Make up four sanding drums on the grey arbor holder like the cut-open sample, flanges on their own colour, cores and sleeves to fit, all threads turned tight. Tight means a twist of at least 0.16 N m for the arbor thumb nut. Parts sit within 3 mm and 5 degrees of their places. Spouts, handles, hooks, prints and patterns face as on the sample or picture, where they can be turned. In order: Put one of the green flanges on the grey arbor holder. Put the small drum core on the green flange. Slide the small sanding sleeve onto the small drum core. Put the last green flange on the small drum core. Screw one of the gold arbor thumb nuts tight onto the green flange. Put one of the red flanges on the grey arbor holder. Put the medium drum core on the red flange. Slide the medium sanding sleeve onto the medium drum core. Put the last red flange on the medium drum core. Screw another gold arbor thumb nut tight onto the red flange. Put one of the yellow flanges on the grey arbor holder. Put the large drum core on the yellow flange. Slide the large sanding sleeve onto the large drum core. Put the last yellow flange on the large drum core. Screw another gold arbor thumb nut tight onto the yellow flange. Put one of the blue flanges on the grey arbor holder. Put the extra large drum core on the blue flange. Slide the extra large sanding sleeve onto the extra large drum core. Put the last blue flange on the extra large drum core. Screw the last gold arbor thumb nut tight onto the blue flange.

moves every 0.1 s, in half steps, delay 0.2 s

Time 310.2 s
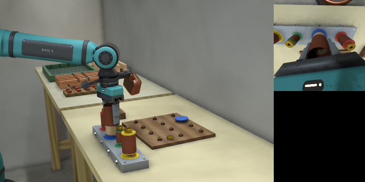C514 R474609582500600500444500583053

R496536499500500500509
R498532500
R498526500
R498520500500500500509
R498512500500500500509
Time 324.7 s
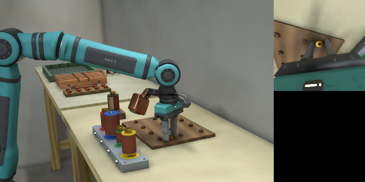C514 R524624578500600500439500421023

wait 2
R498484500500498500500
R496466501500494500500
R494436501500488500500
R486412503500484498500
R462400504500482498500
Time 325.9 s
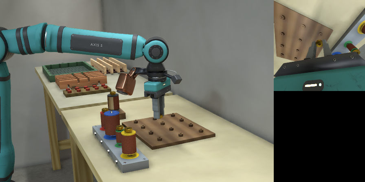C514 R510602579500600500454500411022

R371460510498478502500
R371466510498478502500
R381474509500478500500
R395484508500482500500
R423496504500486500500
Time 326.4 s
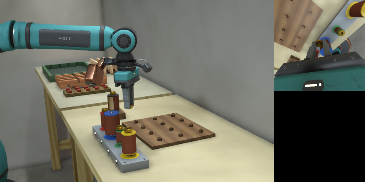C514 R484593581500600500468500405022

R449506503500490502500
R474508502
hold
R494500501500498500500
hold
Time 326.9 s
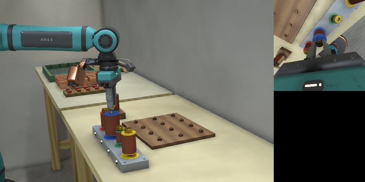C514 R474594581500600500475500403022

hold
hold
R498502498
R498508498
R498512500
R498512500
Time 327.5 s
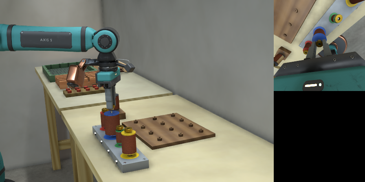C514 R474595581500600500476500403022

R498508500
hold
hold
R498502500500546500500
R498500500500594500500
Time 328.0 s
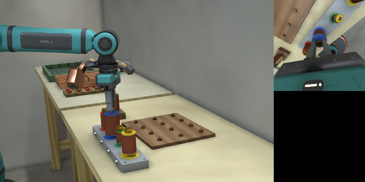C514 R474596582500600500476500403022

R498500500500630500500
R498500500500642500500
R498500500500646500500
R498500500500646500500
R498500500500646500500
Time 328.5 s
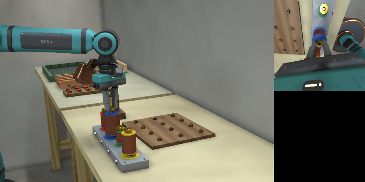C514 R474596581500600500413500451022

R498500500500644500500
R498500500500646500500
R498500500500646500500
R498500500500646500500
R498500500500644500500
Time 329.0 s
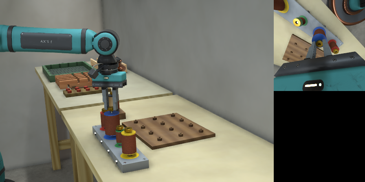C514 R474596581500600500414500551022

R498500500500644500500
R498500500500646500500
R498500500500646500500
R498500500500646500500
R498500500500646500500
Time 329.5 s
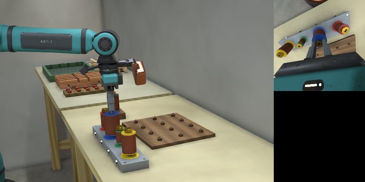C514 R474596582500600500501500600022

R498500500500646500500
R498498500500644500500
R498498500500644500500
R498498500500644500500
R498498500500646500500
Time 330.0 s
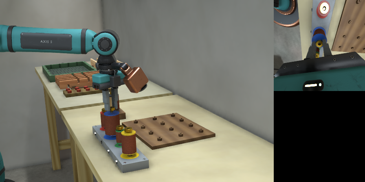C514 R474596582500600500587500549022

R498498500500646500500
R498498500500644500500
R498498500500644500500
R498498500500644500500
R498498500500646500500
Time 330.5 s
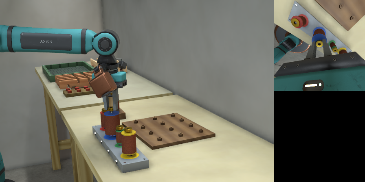C514 R474596582500600500587500450022

R498498500500638500500
R498498500500598500500
R498498500500554500500
hold
hold
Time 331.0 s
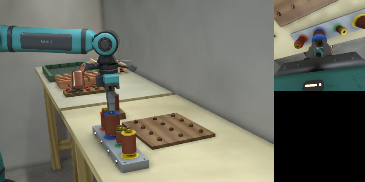C514 R474597582500600500521500402022

hold
hold
R498498500500454500510
R498498500500408500508
R498498500500372500500
R498498498500360500500
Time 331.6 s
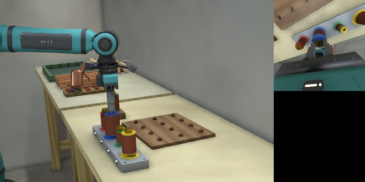C514 R474597582500600500530500405032

R498498498500356498500
R498498500500354498500
R498498500500354498500
R498498500500354500500
R498498500500354500500
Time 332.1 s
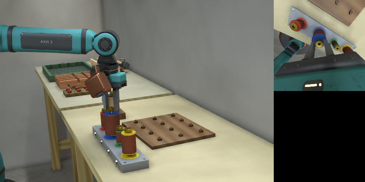C514 R474597582500600500597500474030

R498498500500354500500
R498498500500356498500
R498498498500356498500
R498498498500356498500
R498498498500354500500
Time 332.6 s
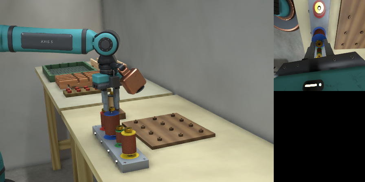C514 R474597582500600500571500571030

R498498500500354500500
R498498500500354500500
R498498500500354500500
R498498500500356500500
R498498500500356500500
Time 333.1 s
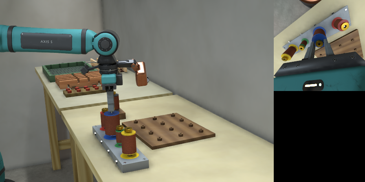C514 R474597582500600499474501597030

R498498498500356500500
R498498498500354502500
R498498498500354502500
R498498500500354502500
R498498500500354500500
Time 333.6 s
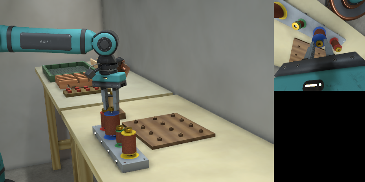C514 R474597581500600500403501526030

R498498500500354500500
R498498500500356500500
R498498500498356500500
R498498500498370500470
R498498500498446500500
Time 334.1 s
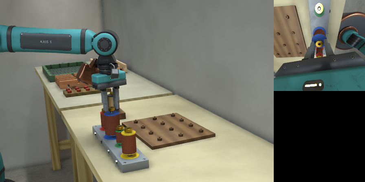C514 R474597582500600500429501430030

R498498500500536500500
R498498500500606500500
R498498500500636500500
R498498500500644500500
R498498500502646500500
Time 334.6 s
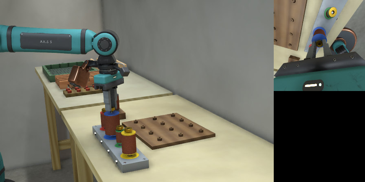C514 R474597582500600500432500427022

R498498500502646500500
R498498500502646500500
R498498500502646500500
R498498500502646500500
R498498500502646500500
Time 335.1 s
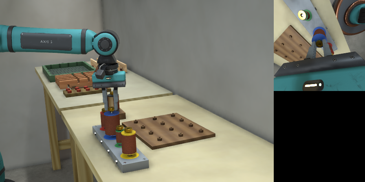C514 R474597582500600500402500522022

R498498500500646498500
R498498500500644498500
R498498500500644498500
R498498500500644498500
R498498500500646498500
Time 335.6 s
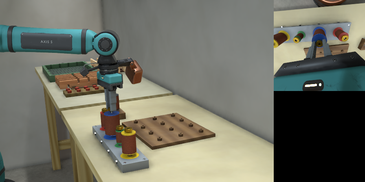C514 R474597582500600500470500595022

R498498500500646498500
R498498500500646498500
R498498500500646498500
R498498500500646498500
R498498500500644498500
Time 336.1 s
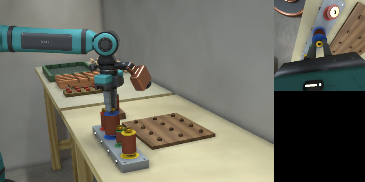C514 R474597582500600500568500574022

R498498500500644500500
R498498500500644500500
R498498500500646500500
R498498500500646500500
R498498500500646500500
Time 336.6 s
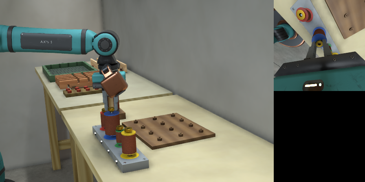C514 R474597581500600500598500479022

R498498500500646500500
R498498500500638500500
R498498500500598500500
R498498500500554500500
hold
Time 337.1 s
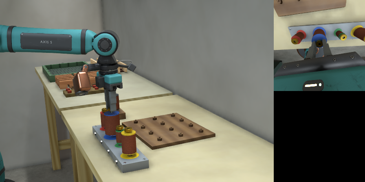C514 R474597582500600500533500405022

hold
hold
hold
R498498500500454500510
R498498500500406500508
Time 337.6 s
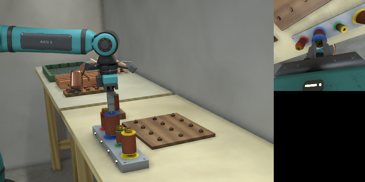C514 R474597582500600500518500402022

R498498500500370500500
R498498500500358500500
R498498500500356498500
R498498498500354498500
R498498498500354498500
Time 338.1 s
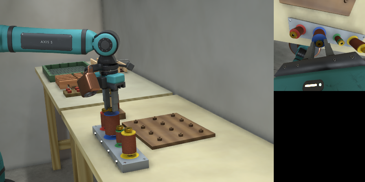C514 R474597582500600500584501446030

R498498498498354498500
R498498500498356498500
R498498500500356500500
R498498500500356500500
R498498500500354500500
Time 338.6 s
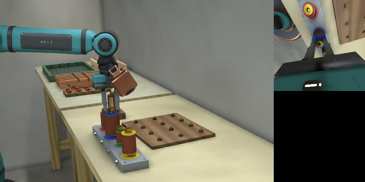C514 R474597582500600500589500546030

R498498500500354500500
R498498500500354500500
R498498498500354500500
R498498498502356500500
R498498498502356500500
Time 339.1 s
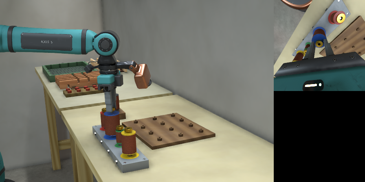C514 R474597582500600499505501600030

R498498500500356500500
R498498500500354500500
R498498500500354500500
R498498500500354500500
R498498500500354500500
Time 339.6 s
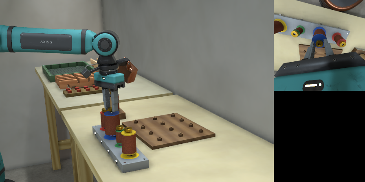C514 R474597582500600500416500555030

R498498500500354500500
R498498498500356502500
R498498498498356502500
R498498500498356500500
R498498500500354500500
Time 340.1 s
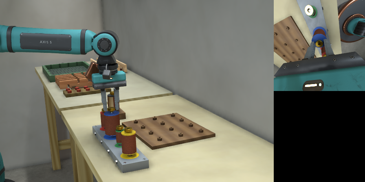C514 R474597581500600500411500455030

R498498500500370500470
R498498500500446500500
R498498500500536500500
R498498500500606500500
R498498500500636500500
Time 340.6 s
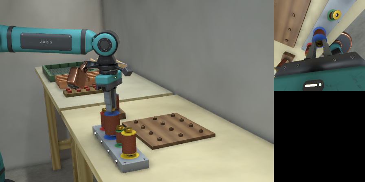C514 R474597582500600500454500411022

R498498500500644500500
R498498500500646500500
R498498498500646500500
R498498498500646500500
R498498498500646500500
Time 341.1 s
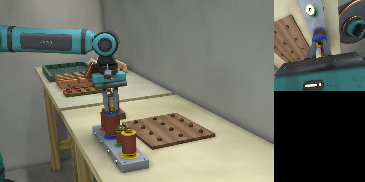C514 R474597582500600500400500491022

R498498498500646500500
R498498500500646500500
R498498500500644500500
R498498500500644500500
R498498500500644500500
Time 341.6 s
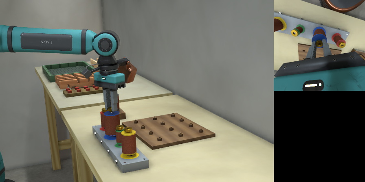C514 R474597582500600500442500582022

R498498500500646500500
R498498500500646500500
R498498500500646498500
R498498500500646498500
R498498500500646500500
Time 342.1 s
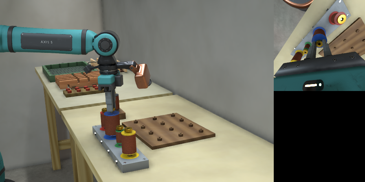C514 R474597581500600500542500591022

R498498500500646500500
R498498500500644498500
R498498500500644498500
R498498500500644500500
R498498500500646500500
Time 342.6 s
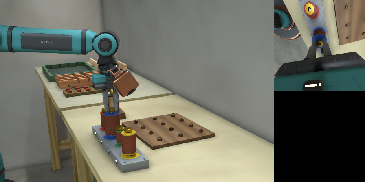C514 R474597581500600500600500510022

R498498500500646498500
R498498500500646498500
R498498500500646500500
R498498500500638500500
R498498500500598498500
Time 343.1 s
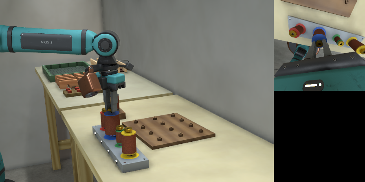C514 R474597581500600500558500419022

R498498500500554498500
hold
hold
hold
hold
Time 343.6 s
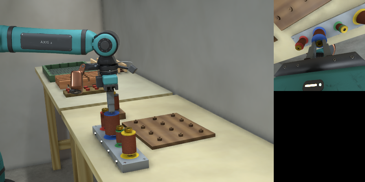C514 R474597582500600500518500402022

R498498500500454500510
R498498500500406498508
R498498500500370498500
R498498500500358498500
R498498500498356500500
R498498500498354500500
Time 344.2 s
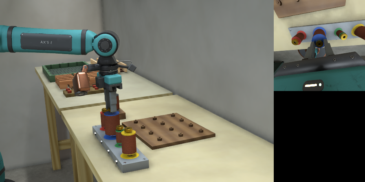C514 R474597582500600501563500423030

R498498498498354498500
R498498498500354498500
R498498498500356498500
R498498500500356500500
R498498500500356500500
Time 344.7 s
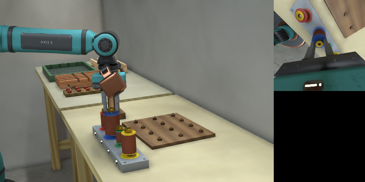C514 R474597581500600500599500516030

R498498500500354500500
R498498500500354500500
R498498500500354500500
R498498500500354500500
R498498498500356500500
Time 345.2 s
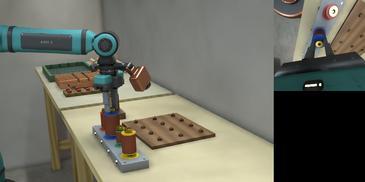C514 R474597582500600500536500593030

R498498498500356500500
R498498498500356500500
R498498500500354500500
R498498500500354502500
R498498500500354502500
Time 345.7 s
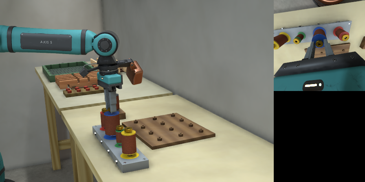C514 R474597581500600499437501578030

R500498500500354502500
R498498500500354500500
R498498500500356500500
R498498498500356500500
R498498498500356502500
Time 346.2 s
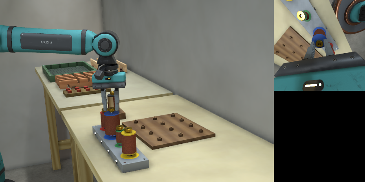C514 R474597582501600500401500484030

R498498500500354502500
R498498500498370500470
R498498500500446500500
R498498500500536500500
R498498500500606500500
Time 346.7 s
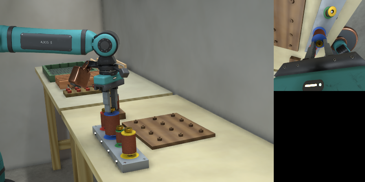C514 R474597582500600500459500409022

R498498500500636500500
R498498500500644500500
R498498500500646500500
R498498500500646500500
R498498500500646500500
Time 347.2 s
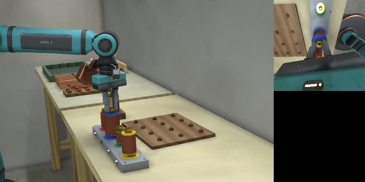C514 R474597582500600500408500461022

R498498500500644500500
R498498500500644500500
R498498500500646500500
R498498500500646500500
R498498500500646500500
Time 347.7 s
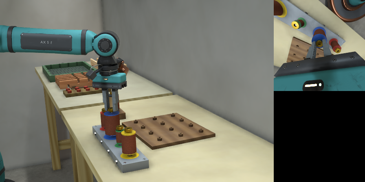C514 R474597582500600500420500560022

R498498500500646500500
R498498500500646500500
R498498500500644500500
R498498500500644500500
R498498500500644500500
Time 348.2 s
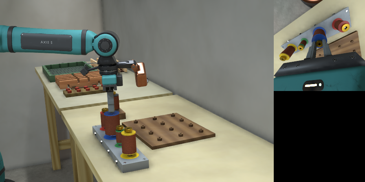C514 R474597582500600500512500599022

R498498500500646500500
R498498500500646498500
R498498500500646498500
R498498500500646500500
R498498500500646500500
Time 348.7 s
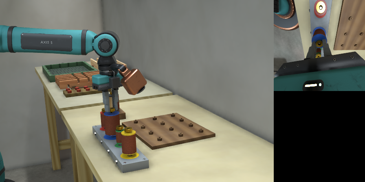C514 R474597581500600500592500540022

R498498500500646498500
R498498500500644498500
R498498500500644498500
R498498500500644498500
R498498500500638500500
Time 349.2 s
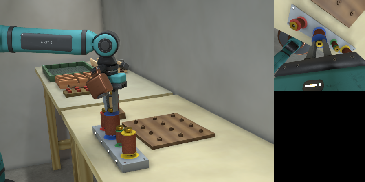C514 R474597581500600500581500441022

R498498500500600500500
hold
R498498500500520500500
hold
hold
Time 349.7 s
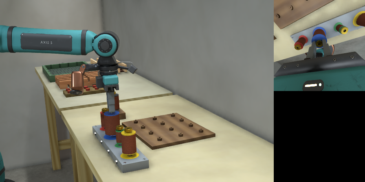C514 R474597582500600500520500402022

hold
R498498500500454500510
R498498500500406500509
R498498500500370498500
R498498500500358498500
